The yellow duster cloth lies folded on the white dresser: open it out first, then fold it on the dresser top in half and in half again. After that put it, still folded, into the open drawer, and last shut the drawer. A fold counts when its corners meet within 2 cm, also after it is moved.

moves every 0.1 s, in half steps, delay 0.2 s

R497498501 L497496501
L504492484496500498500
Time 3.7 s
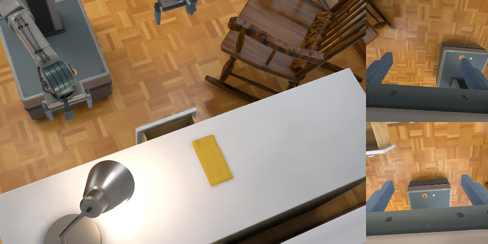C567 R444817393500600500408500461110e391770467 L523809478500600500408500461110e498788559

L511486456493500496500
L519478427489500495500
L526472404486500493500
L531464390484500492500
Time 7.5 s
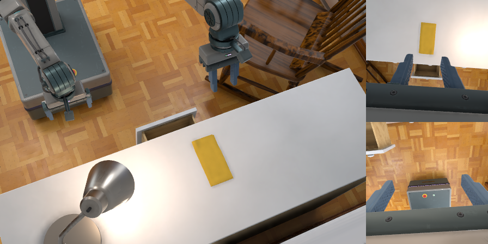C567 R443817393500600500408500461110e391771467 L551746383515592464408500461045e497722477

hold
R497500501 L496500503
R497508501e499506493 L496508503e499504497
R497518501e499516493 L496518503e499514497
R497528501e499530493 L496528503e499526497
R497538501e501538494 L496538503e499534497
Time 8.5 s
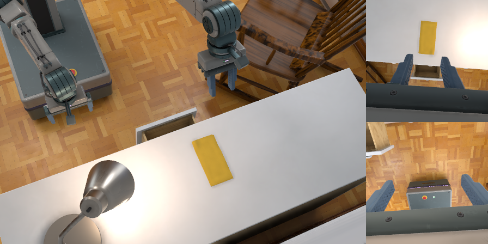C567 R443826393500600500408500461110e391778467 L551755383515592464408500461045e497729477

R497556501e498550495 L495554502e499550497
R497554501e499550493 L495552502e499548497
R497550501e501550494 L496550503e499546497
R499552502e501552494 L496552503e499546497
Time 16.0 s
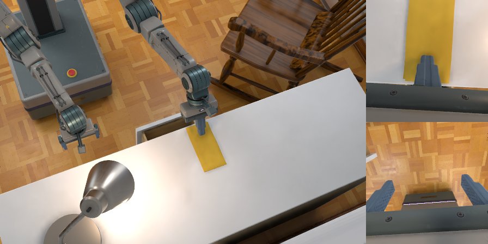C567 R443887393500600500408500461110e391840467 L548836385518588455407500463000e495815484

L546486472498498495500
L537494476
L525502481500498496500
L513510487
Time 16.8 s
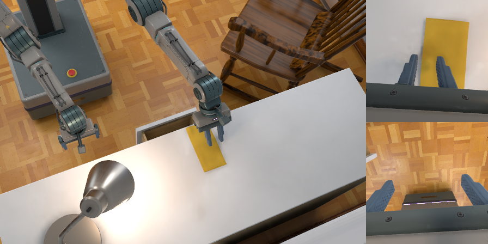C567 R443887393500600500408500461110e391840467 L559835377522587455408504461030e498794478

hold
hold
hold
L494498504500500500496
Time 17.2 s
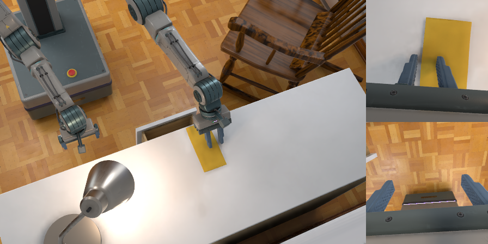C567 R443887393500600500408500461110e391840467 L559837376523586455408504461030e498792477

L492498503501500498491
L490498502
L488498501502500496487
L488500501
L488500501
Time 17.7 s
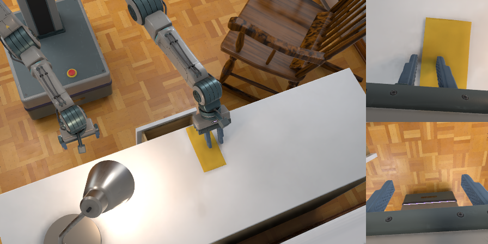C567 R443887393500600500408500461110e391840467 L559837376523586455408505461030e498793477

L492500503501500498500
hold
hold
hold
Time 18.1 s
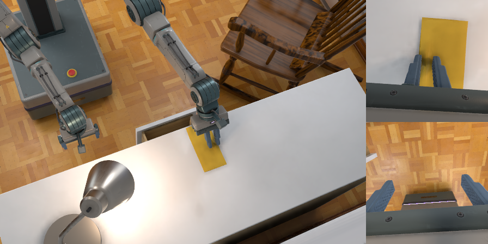C567 R443887393500600500408500461110e391840467 L558837375524586456408506461017e497794477

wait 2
L494498504501500498494
L490498502502500496492
L487498500502500496492
L485498499
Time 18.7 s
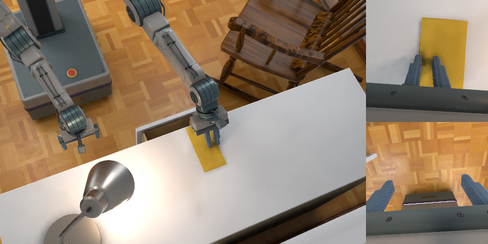C567 R443887393500600500408500461110e391840467 L558837375525586456408507461017e497794477

L487496500501500498495
hold
hold
hold
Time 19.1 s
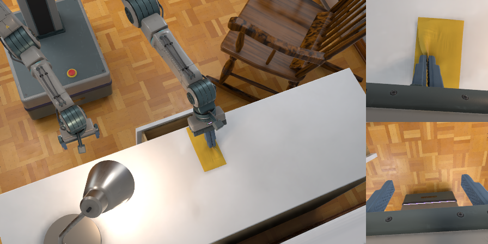C567 R443887393500600500408500461110e391840467 L556837375526586457408508461002e495796477

hold
L495486502499500502500
L495476502
L491464500500500500500
L487456500502500496500
L479454496503500490500
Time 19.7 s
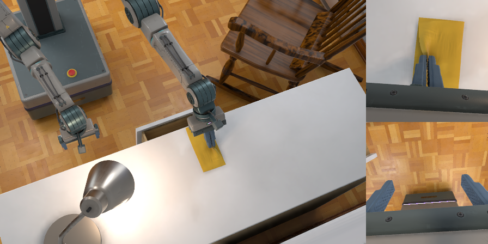C567 R443887393500600500408500461110e391840467 L556836375525587457408507462002e495795477

L474454494505500485500
L469458491507500481500
L463460488509500478500
L457464487509500478500
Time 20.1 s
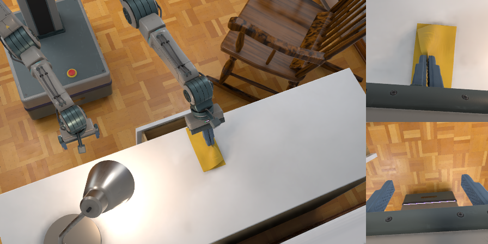C567 R443887393500600500408500461110e391840467 L553829374529586458408512462002e493795475

L452472485509500478500
L450480484509500478500
L449488481509500478500
L449496481509500478500
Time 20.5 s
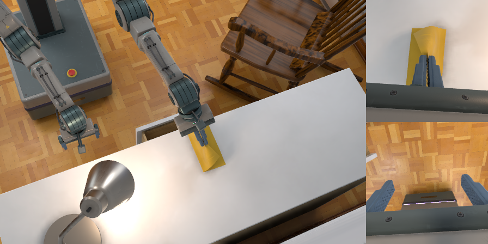C567 R443887393500600500408500461110e391840467 L547824371539584462411525463002e487797472

L449504481509500478500
L450514484509500478500
L454520485509500478500
L457526487509500478500
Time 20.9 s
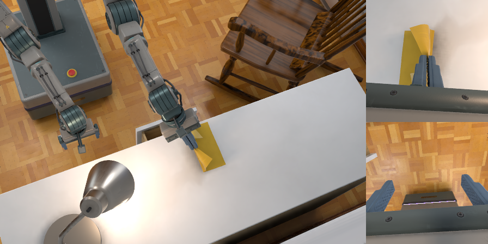C567 R443887393500600500408500461110e392840467 L539823368550580466415538464002e479798469

L462530487509500478500
L469534491510500480500
L472534493508500484500
L478532495
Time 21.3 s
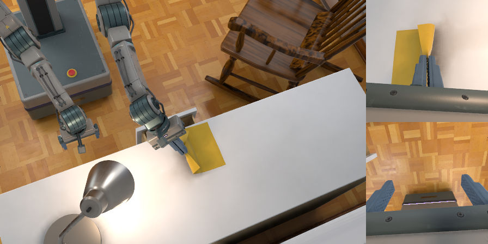C567 R443887393500600500408500461110e391840467 L532828365560575471420551467002e472799467

L481530497
L488520501
hold
L496500504
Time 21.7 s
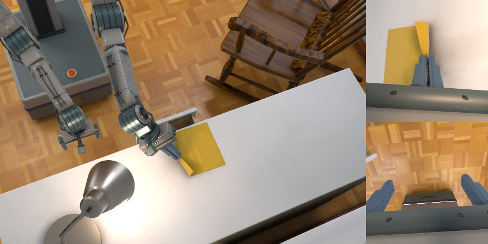C567 R443887393500600500408500461110e391840467 L528834363565571473424557469002e468798466

hold
hold
hold
hold
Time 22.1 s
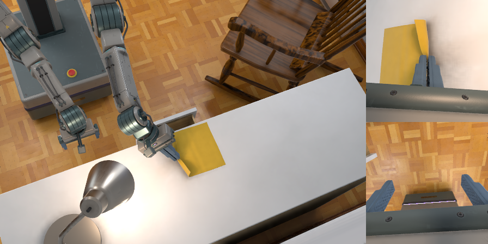C567 R443887393500600500408500461110e391840467 L527836363565571473424557469002e468798466

hold
L500496504
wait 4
L497496505498500499518
hold
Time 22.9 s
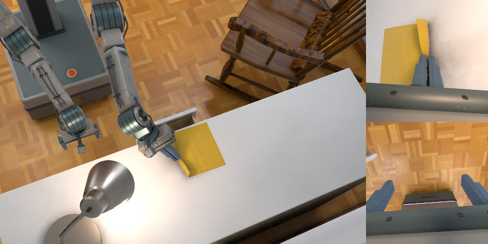C567 R443887393500600500408500461110e391840467 L528836363565571473424557469002e468797465

hold
hold
L493498505
L484484510
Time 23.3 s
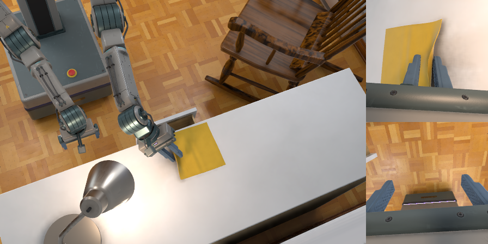C567 R443887393500600500408500461110e392840467 L528835363565571473424557468019e468798466

L472470515499498502540
L471462521496488507540
L477462524491478513540
L488468523487468518540
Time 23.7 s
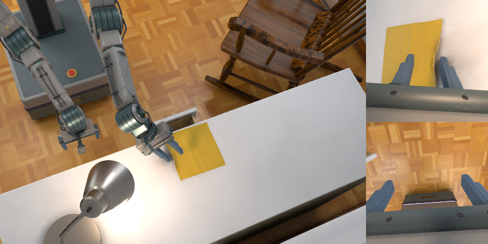C567 R443887393500600500408500461110e391840467 L525833364565571473424557468052e467802467

L497476523486464520500
L503480521485462521500
L503482521485462521500
L503482520484464523500
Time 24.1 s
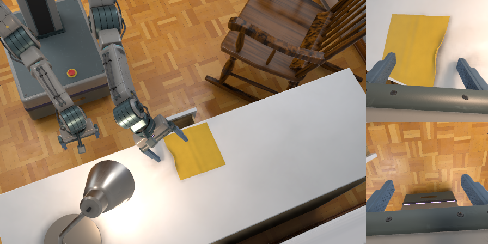C567 R443887393500600500408500461110e391840467 L524828368562576479426546451100e466801466

L503482520484464523500
L503480520484462523500
L503482521485462521500
L501482521485462521500
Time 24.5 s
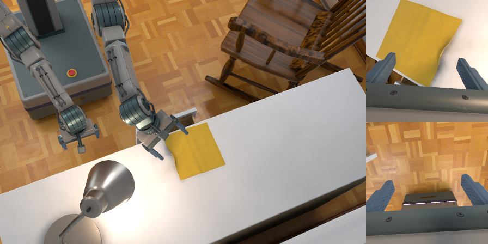C567 R443887393500600500408500461110e391840467 L525826370555582484434531432100e469796465

L502482519485464521500
L502482519482462522500
L502482519482462522500
L502482519484462523500
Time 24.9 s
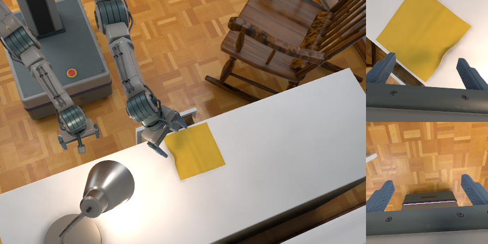C567 R443887393500600500408500461110e391840467 L525823373547587488448516416100e472792465

L500482518485464521500
L502480519485464521500
L502482519485462521500
L503480517482462522500
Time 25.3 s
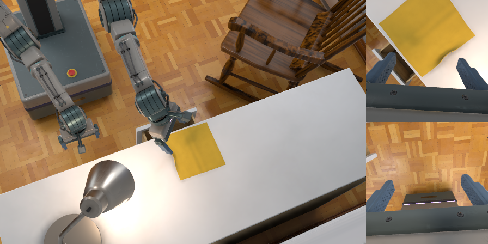C567 R443887393500600500408500461110e391840467 L526821376538592488466502406100e475790466

L501480516482462522500
L501480516484464523500
L501482516484464523500
L501480516484464523500
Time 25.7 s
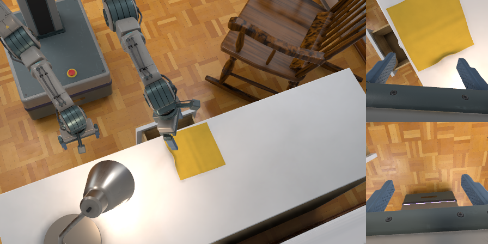C567 R443887393500600500408500461110e391840467 L527818378528595486489489401100e479790467

L501482516485462521500
L502480514485462521500
L500482513485464521500
L502480514485464521500
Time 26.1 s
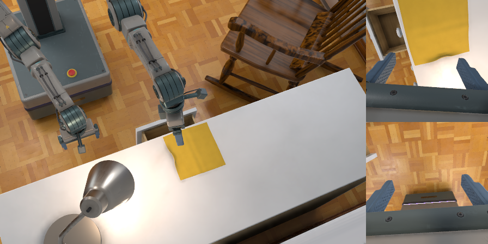C567 R443887393500600500408500461110e391840467 L527816380519597483512480403100e482791469

L502482514486468520500
L500486509489478512500
L497492505495488506500
hold
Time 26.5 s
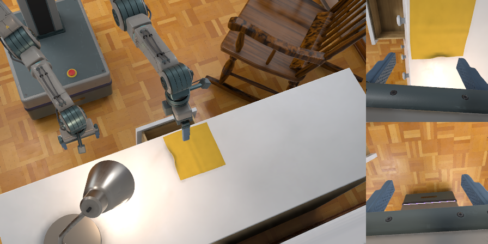C567 R443887393500600500408500461110e391840467 L528813382511597477534475409100e486793471

hold
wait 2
L499496502
L504510504495500497460
L514532512487502495460
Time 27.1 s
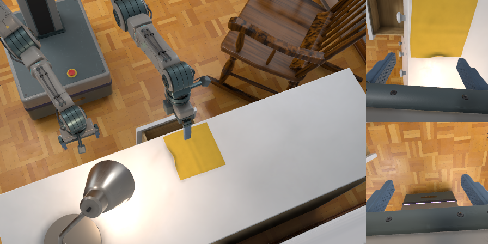C567 R443887393500600500408500461110e391840467 L528813382510597477538474411100e486794471

L526562520478502491460
L537584525471502487461
L534594526471502487500
L523590521478502491500
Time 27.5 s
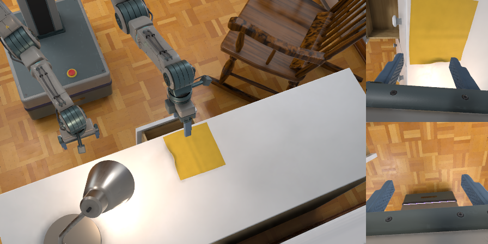C567 R443887393500600500408500461110e391840467 L531819384513594469536466413064e487802474

L512580513486500493500
L504570506
L501558503
L499542502500500500500
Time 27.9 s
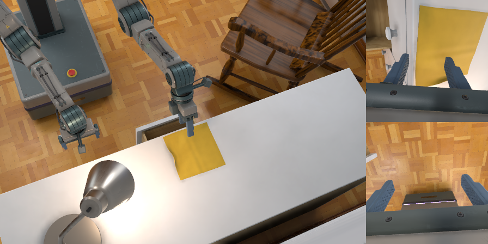C567 R443887393500600500408500461110e391840467 L535835387518589457533454418058e488821484

L497526501
L497510501
hold
hold
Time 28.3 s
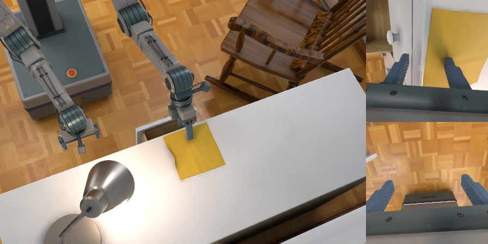C567 R443887393500600500408500461110e391840467 L536842387518588457533453418058e487826487

hold
L494500508498500499500
L493502514495500497500
L489504521485498495500
L489506526474498489500
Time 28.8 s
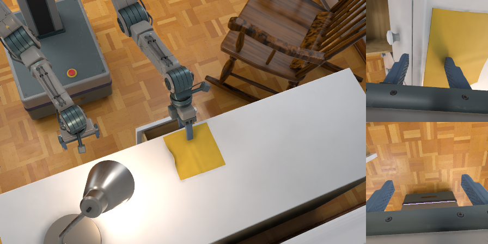C567 R443887393500600500408500461110e392840467 L535842387518588456533453418058e487826487

L487508525467498486500
L489506521463500484500
L492498512463500484500
L496490504465500485495
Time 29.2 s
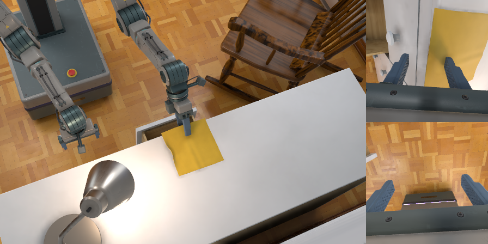C567 R443887393500600500408500461110e391840467 L534843391523581446531441426058e485836495

L499482497463500484500
L500482496463500484491
L499482497463500484500
L499482497463500484496
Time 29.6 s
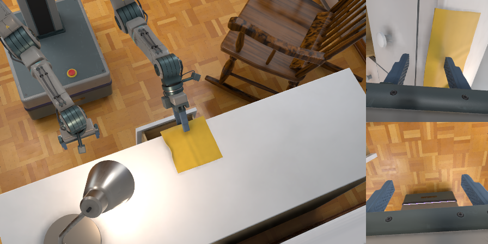C567 R443887393500600500408500461110e391840467 L533843392530565430525424440053e483846504

L498484499463500484500
L497484501463500484495
L498488504463500484500
L497490505465500485500
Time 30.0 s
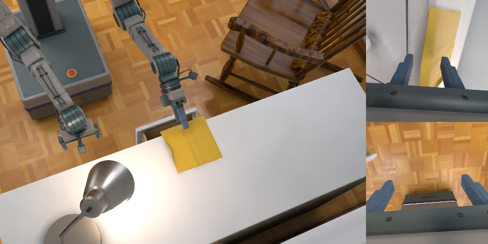C567 R443887393500600500408500461110e391840467 L534840391535546418518411457045e481852511

L497492505476500490500
hold
hold
L497498501498500499500
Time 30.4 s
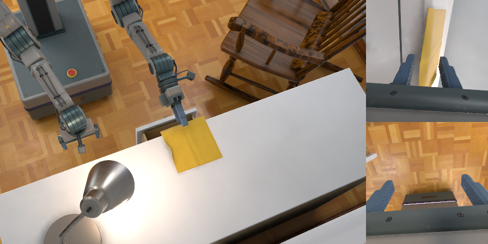C567 R443887393500600500408500461110e391840467 L534839392538527411510404475040e478857517

L497498501
hold
hold
hold
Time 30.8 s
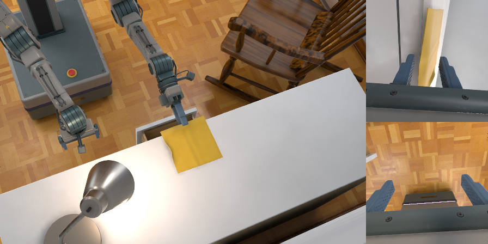C567 R443887393500600500408500461110e391840467 L534839392538524411509403477040e478857518

hold
L497496496
hold
L497496496
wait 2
L497496501500500500460
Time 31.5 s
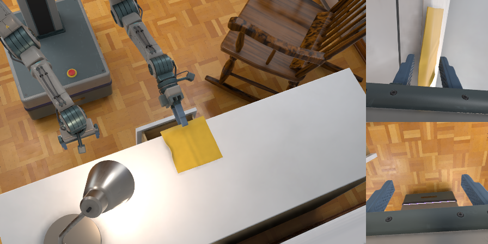C567 R443887393500600500408500461110e391840467 L534839391538524411509403477040e478857518

hold
hold
hold
hold
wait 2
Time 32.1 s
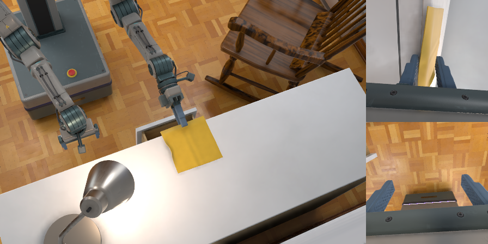C567 R443887393500600500408500461110e391840467 L533839391538525411509403477016e478857517

hold
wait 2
L496494507515500505500
L494490512529500513500
L489484521540500518500
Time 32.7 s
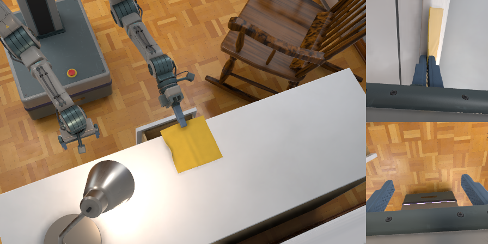C567 R443887393500600500408500461110e391840467 L533839391538525411509403477002e478857517

L486480529544500520500
L482480536546500519500
L481476537548500520500
L483474534548500520500
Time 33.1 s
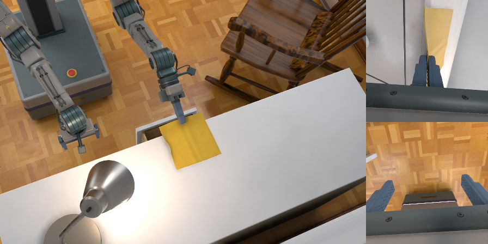C567 R443887393500600500408500461110e391840467 L532837394534547419518412457002e480854513

L486472529548500520500
L493470514547500522500
L497468501546500521500
L504466488546500519500
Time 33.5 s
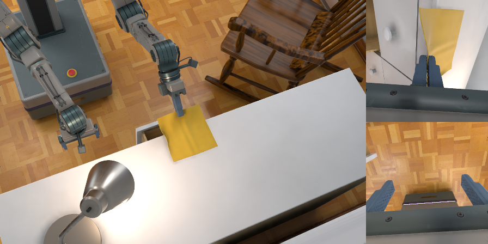C567 R443887393500600500408500461110e391840467 L530833400528571435527430435002e484846505

L505468482546500519500
L506468479545500518500
L507470477540500518500
L509472473529500513500
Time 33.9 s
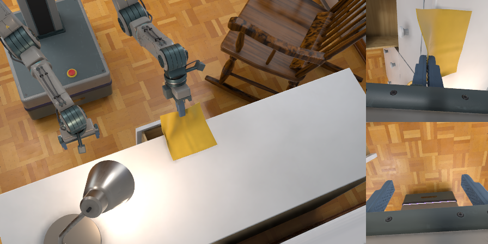C567 R443887393500600500408500461110e391840467 L531829398518588457534453419002e487832491

L511476470
L513482466
L514486464
L509490473
